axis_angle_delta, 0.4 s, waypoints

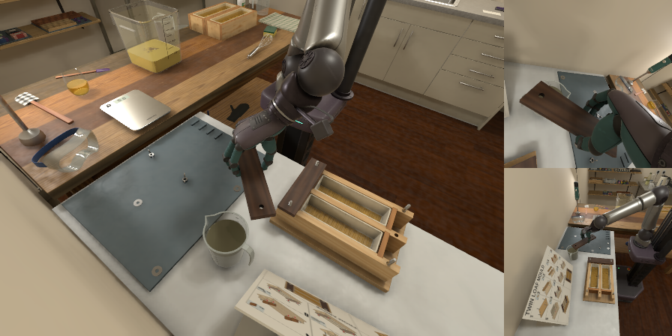R 552 151 219, 0 0 -100, 75 -67 0, 45, tips 15 16 124, 24 76 125, 6 76 125, -10 42 56, -22 42 51. Base. Camera 848 344 625, -55 -35 -76, -59 81 5

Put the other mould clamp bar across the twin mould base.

position: -4.9 6.8 0.0; rotation: 0.01 -0.01 1.00 29.8; gripper: 3.0; thumb: 0.1 1.8 -0.3; index: -0.2 -0.9 -0.1; middle: 0.0 -0.9 -0.2; ring: 0.0 0.0 0.0; little: 0.1 0.0 0.0
